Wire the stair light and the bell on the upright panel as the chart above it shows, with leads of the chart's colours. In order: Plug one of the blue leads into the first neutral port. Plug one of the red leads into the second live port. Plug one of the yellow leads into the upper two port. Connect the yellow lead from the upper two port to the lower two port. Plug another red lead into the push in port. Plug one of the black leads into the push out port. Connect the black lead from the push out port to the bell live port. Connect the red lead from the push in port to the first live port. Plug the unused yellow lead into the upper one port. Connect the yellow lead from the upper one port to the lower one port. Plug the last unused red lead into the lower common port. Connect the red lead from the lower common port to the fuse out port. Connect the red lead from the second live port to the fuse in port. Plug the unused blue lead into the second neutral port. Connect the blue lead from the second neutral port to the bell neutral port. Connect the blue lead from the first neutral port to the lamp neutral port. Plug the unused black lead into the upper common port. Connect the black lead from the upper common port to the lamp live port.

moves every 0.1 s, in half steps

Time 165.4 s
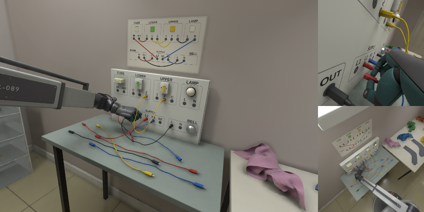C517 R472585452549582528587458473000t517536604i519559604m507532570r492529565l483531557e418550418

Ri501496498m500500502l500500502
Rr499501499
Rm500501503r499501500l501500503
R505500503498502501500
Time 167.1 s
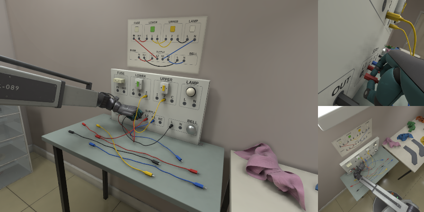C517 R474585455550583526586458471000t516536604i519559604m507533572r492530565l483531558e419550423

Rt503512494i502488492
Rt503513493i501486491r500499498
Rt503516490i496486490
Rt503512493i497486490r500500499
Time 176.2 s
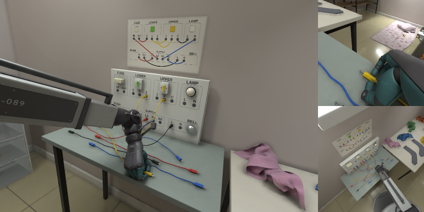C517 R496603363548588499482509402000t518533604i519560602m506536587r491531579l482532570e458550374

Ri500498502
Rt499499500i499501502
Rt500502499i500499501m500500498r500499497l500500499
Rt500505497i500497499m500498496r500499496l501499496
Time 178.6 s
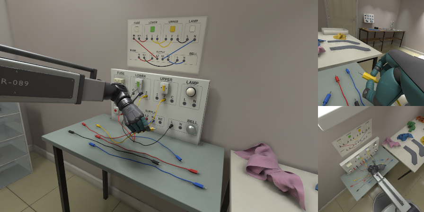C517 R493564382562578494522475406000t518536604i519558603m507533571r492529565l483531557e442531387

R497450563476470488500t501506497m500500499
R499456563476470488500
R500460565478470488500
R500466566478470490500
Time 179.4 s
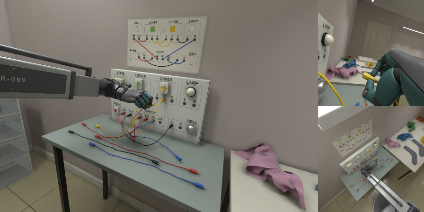C517 R493549411576565498550440438000t518536604i519558603m507533570r492529565l483531557e431531403

R503490570478470490500
R505496569478470488500
R507500567478470488500
R508504564478472490500
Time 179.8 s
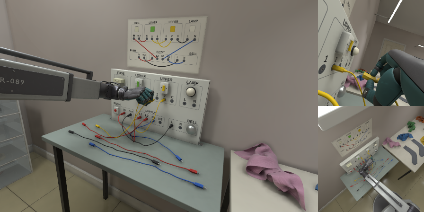C517 R493548426581558505555426461000t518536604i519558603m507533570r492529565l483531557e429535408

R511506561479472491500
R510508551481476493500
R511508538486480494500
R510506528492486494500
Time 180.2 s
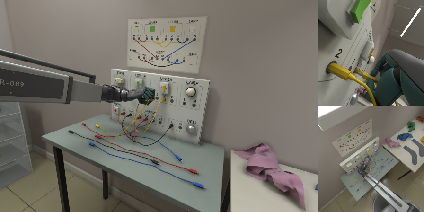C517 R495549437583554510555419480000t518536604i519558603m507533570r492529565l483531557e430539411

R509504518495492497500
R507502510t500503498i501494496l501500500
R505500503500498500500t500501499i501496497
Rt500504498i501496498m500500502l500500502
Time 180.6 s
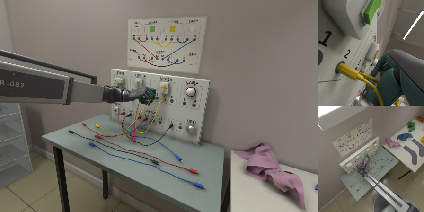C517 R496549439584554512555418483000t518536604i519559603m507533570r492529565l483531557e431540412

R501500498m500500503r500501499
Rr500501500l500500503
R501500498493500491500
R501500498487500483500
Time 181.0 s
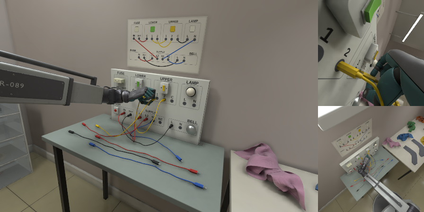C517 R496549439586550510551415486000t518536604i519559604m507532573r492530566l483531559e431541412

R501502498486500479500
R501502498485502477500
R501500498485502477500
R501502498486500481500
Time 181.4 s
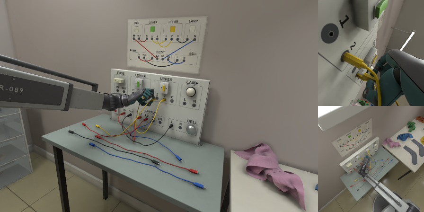C517 R496549438593536504536407495000t518536604i519559604m507532573r492530566l483531559e431548412

R501502498492500488500
hold
hold
hold
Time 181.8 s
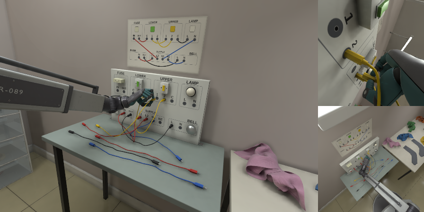C517 R496549438594533503533406497000t518536604i519559604m507532573r492530566l483531559e431551411

hold
hold
hold
hold
R505500503502500499500
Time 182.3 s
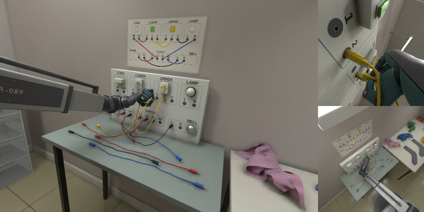C517 R496549438594533503533406497000t518536604i519559604m507532573r492530566l483531559e431551411

R506500507505502496500
R509502508507502496500
R509502508505502496500
R509500508
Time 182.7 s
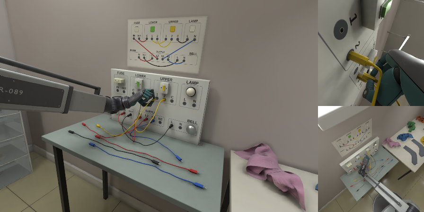C517 R497549440595530504530405493000t517536604i519559604m507532573r492530566l483531559e433553414

R507500509t501505497i501495497
R507500509i501494497m500500499r499500498l501500500
R506500507t501506497i501493497m500500498
Rt501507496i501492496r500499497l501500499
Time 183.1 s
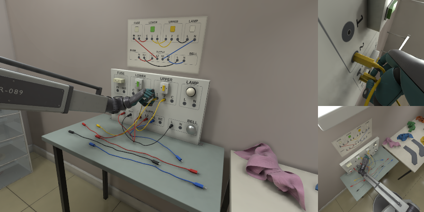C517 R498549441595530504530405493000t517536604i519559604m507532572r492530565l483531558e433553416

Rt501508496m500500498
Ri502492495
hold
R502500501t501512493i502488493m500500501
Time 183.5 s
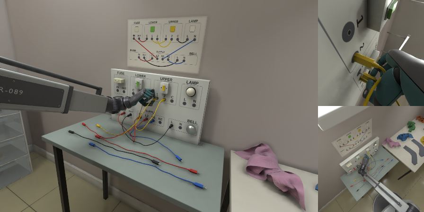C517 R498549441595530504530405493000t517536604i520558604m507532570r492529564l483531557e433553415

R504500505500500500500t502517489i502484489
R505500509t502518489m500500501
R508502512i501484489m500500499
R508502514
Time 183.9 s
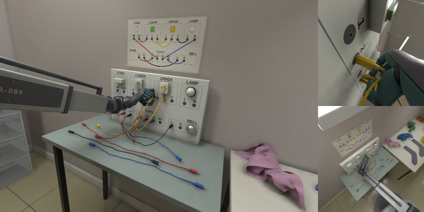C517 R498548442596529505529405493000t516537604i520557603m507532571r492529564l483531557e434553416

hold
hold
hold
R505502505
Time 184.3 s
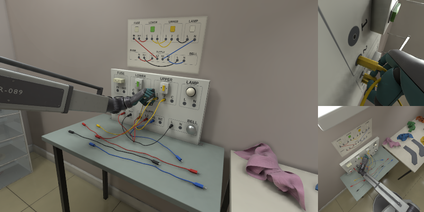C517 R498548443596529505529405493000t515537604i519557603m507532570r492529564l483531557e434553417

Rt504516489i503486491m500500501r499500500l500500501
R506502507t504510494i502492496m500501507r499500503l501499504
Rt503501498i500501500m500500510r499501510l500500508
R505502505t502497500i499504502m499503514l500502512
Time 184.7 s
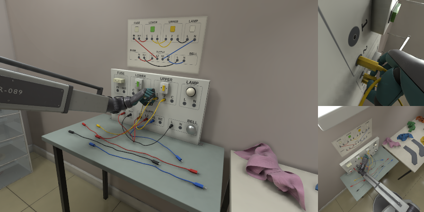C517 R498548443596529505529405493000t516537604i520559603m507533578r492529570l482530562e434553417

R504502501t502496500i498505502
R503502495m500502504r500501503
R501502489t501497500m500501503r500501503
R499502484i500499500m500501502l500501502
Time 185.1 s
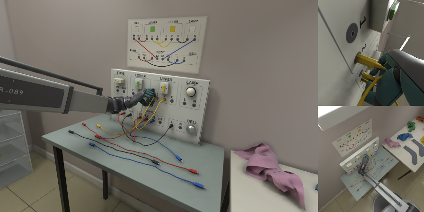C517 R498549442596529505529405493002t518532604i518563605m506535585r492531577l482532569e434554416

R500502479t500503500i500497499r500501502
R501502483t500505500i501495499m500501501
R501500489i501495499l501500501
R501500496t500503500i501495499
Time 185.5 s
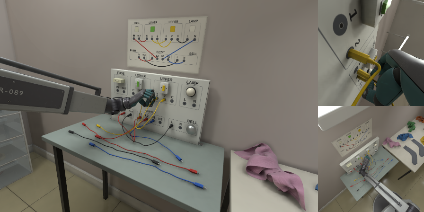C517 R498549439595529504530405493000t518536604i519558604m506536587r492531578l482532570e433553413

R502500499t500502500i501495499
Rt500502500i500499500
Rt500501498i500497498m500500499r500500499
Rt501505496i501493495m500498496r500499496l501499497
Rt501509494i502490493l501499496
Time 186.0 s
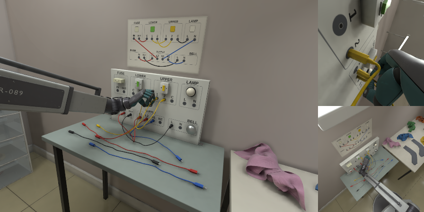C517 R498549439595529504530405493000t518537603i519556603m506536585r492531578l482532570e433553413

R502500501t501508496i502492495m500498496r500499496l502499496
R505500503t500505498i501495497m500498496r500499496l502499496
R506502507t500506497i500493496m500498496r500499496l502500496
R508504512t500507496i500492495m500499496r500499496l501499496
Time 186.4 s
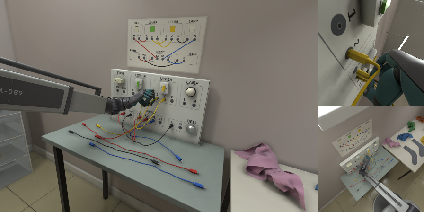C517 R498549439596529504530405492000t517539603i520555603m506533580r492530573l484531564e434553414

R510502512t501509495i502491494m500499496r500499496l501499496
R510502514t502510495i502489494m500499496r500499496l500499496
R509504518t502511494i501488492m500499496r500499496
R509504518m500499496r500499496
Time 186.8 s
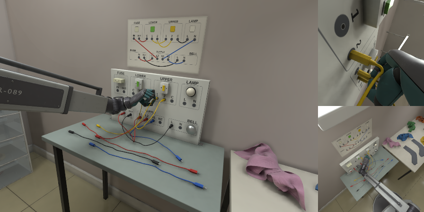C517 R498548440596529504529405492000t516539603i520555602m507532576r492529569l484530559e434553415

R509506518m500500496r500499496l500501499
Rt503511494r500500496
R510504514
Rm500501498l500501499
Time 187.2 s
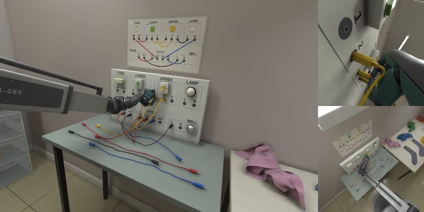C517 R499548441596529504529405492000t516539602i520555602m507532572r492528566l483530558e434554415

hold
Rr500500497
Rr500500498
R506504507498500501500t503508496i502491494m500500502r499500500l500500502
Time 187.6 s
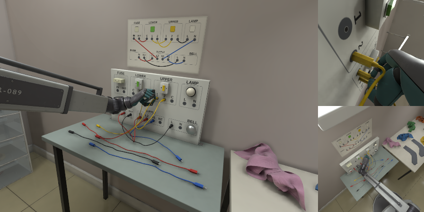C517 R499548441596529505529405492000t516539602i520555602m507533570r492528564l483531556e435554415

R499504498498498501500t502500499i500500499m500502505r499500503l500500508
R498504494t501493502i499508502m500503513r499502510l500501509
R498502494t500492502i498510502m500501508r500501508l500500508
R493498491t500491503i498510503m500501506r500501505
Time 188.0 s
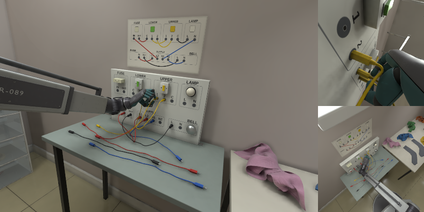C517 R498549440596529505529405493001t517533604i518563604m507535581r492530573l482531565e434553414

R488496489t500496500i499505501m500501503r500501503l500501502
R480498489m500501503r500501503l500501502
R473498491t500500499m500501503r500501503l500501502
R473492485t500499500m500501503r500501503l500501505
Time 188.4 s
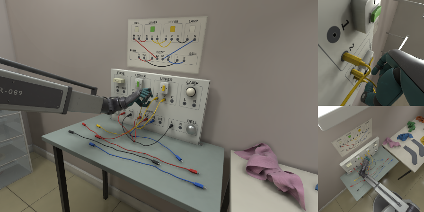C517 R492548438595529505530405493006t517530604i518566605m507536584r492531577l482532567e429553411

R477482471
R474476462498494507500m499501502
R466472455497488518500m499500502l500500501
R457478460497482526500
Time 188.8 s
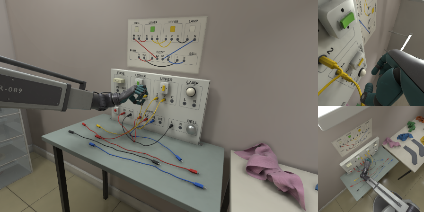C517 R485543430592537510538408497008t517529604i518566605m506536586r492531579l482532570e423545401

R451486468496480528500m500500501
R450496479496478530500
R451504489496478530500
R454510507494478531500
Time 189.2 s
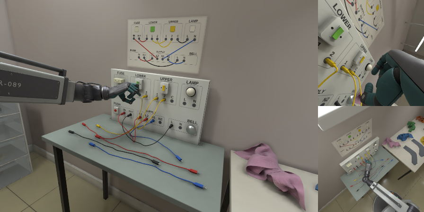C517 R473544426579557523557418508008t517529604i518566605m506536587r492531579l482532570e413533387

R460516526494478529500
R463522538496478530500
R462528540494478531500
R461532538494478531500
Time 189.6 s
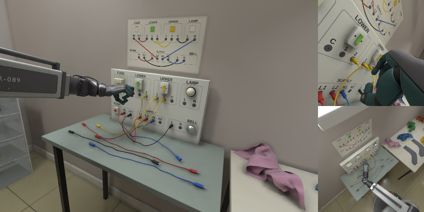C517 R463550435560574532571433522008t517529604i518566605m506536587r492531579l482532570e410528386

R459536537496478530500
R459538530496478530500
R458542527494478531500
R456544521494478531500
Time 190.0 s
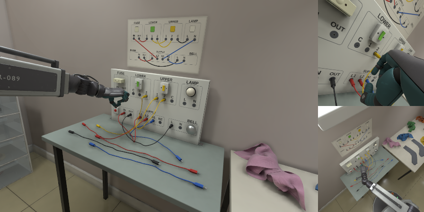C517 R453559442536586537579451536008t517529604i518566605m506536587r492531579l482532570e409526386

R455546517494478531500
R456550513494478531500
R455554509495478533500
R455554502495478533500
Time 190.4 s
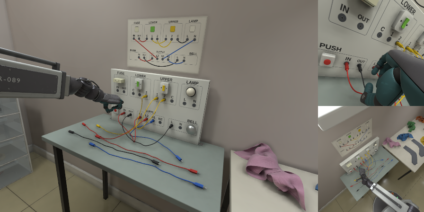C517 R441571445509592537581471551008t517529604i518566605m506536587r492531579l482532570e410528386

R454556499494478531500
R451558495494478531500
R452560493494478531500
R459558501494478531500
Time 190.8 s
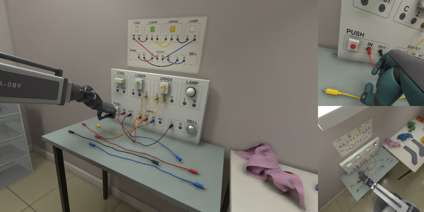C517 R429583444483593533576491565008t517529604i518566605m506536587r492531579l482532570e412533384

R466554512496478530500
R473548516495482526500
R481540514494484523500
R486530510497488518500
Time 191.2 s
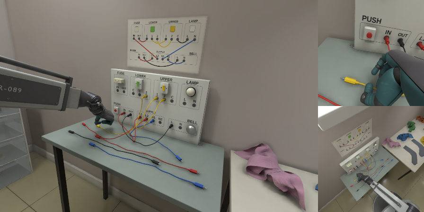C517 R422593447463589526567506574008t517529604i518566605m506536587r492531579l482532570e417540388

R492522509499494511500
R497512505499496504500
R500504500
hold
